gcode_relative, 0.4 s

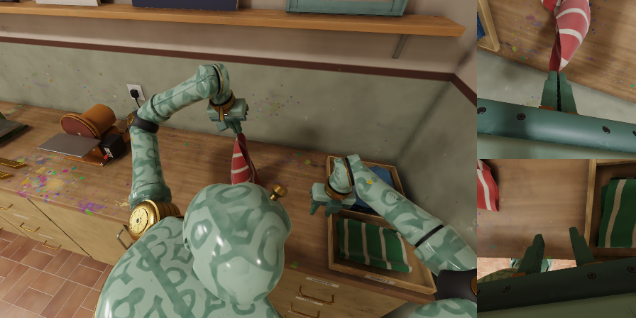R 512 -13 130, 1 13 -99, 65 -75 -9, 38. L 457 308 314, 41 2 -91, -48 85 -20, 2. Base. Camera 52 -129 738, 50 53 -68, 72 -69 -1

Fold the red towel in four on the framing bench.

T1 G91 G1 X-9.5 Y10.1 Z0.4 A0.3 B-1.9 C15.0 S38.4
T2 G91 G1 X-17.3 Y24.2 Z-36.1 A0.0 B2.7 C-0.1 S0.0
